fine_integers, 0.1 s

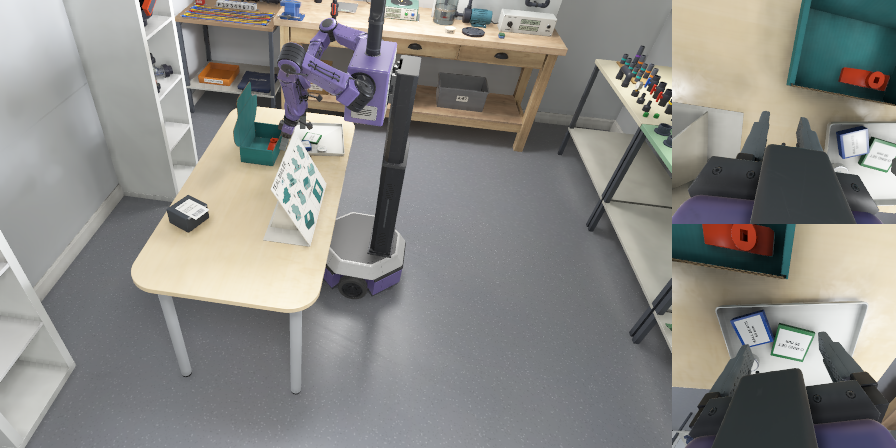R 383 -117 117, 0 0 -100, 36 -93 0, 94. L 402 142 132, 25 1 -97, 4 -100 0, 40. Base. Camera -129 1954 1315, 11 -74 -66, -98 -19 6
38321,-11651,11714,-30874,-5784,-28,9358,40185,14183,13156,-31080,-645,-4004,4028,0,0,0

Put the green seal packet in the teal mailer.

36083,-12975,11202,-28552,-13079,-24,9358,40183,14168,13230,-31076,-649,-4018,4029,-17,0,-3
